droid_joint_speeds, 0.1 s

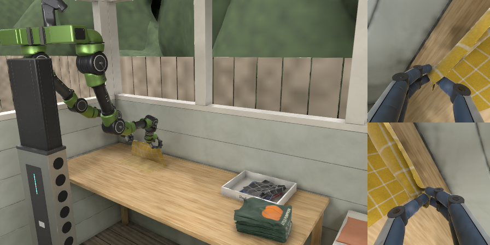R joints 3 12 76 16 -82 23, 640 -226 961, 66 -9 -74, 60 -52 60, 0, tips 0 -6 146, 12 1 147, -12 4 148. L joints -7 33 39 22 -70 12, 725 95 944, 65 -14 -74, -73 -38 -57, 0, tips 0 8 146, 12 -3 147, -12 -4 148. Torso joints 837. Base. Camera -1069 -1408 1659, 84 48 -25, 49 -87 -2

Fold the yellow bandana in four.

[0.04, 0.21, -0.17, 0.07, -0.09, 0.05, 1.00, 0.000, 0.000, 0.000, 0.000, 0.000, 0.000, 0.000, 0.000, 0.000, -0.02, 0.31, -0.47, 0.07, 0.17, -0.01, 1.00, 0.000, 0.000, 0.000, 0.000, 0.000, 0.000, 0.000, 0.000, 0.000, 0.000, 0.000, 0.000, 0.00]
